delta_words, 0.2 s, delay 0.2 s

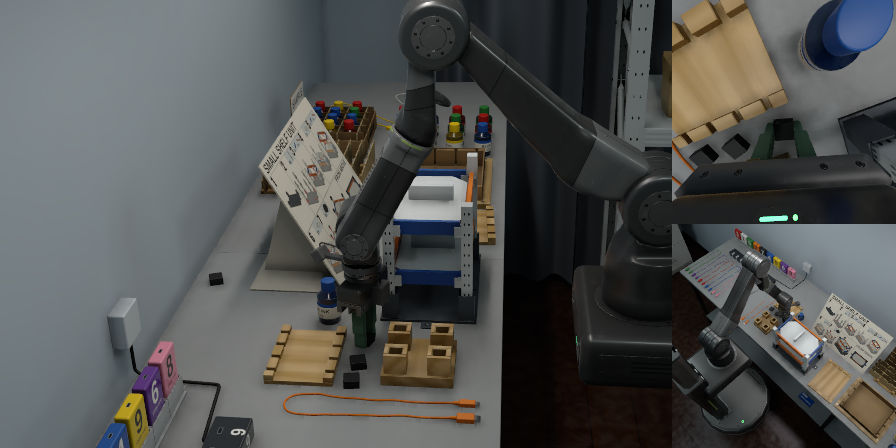R 3 922 1511, 0 100 0, 46 0 89, 26. Base. Camera 936, -2 42 91, 100 5 0

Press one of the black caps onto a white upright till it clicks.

R up 47 ccw 1 close 25 B500500500
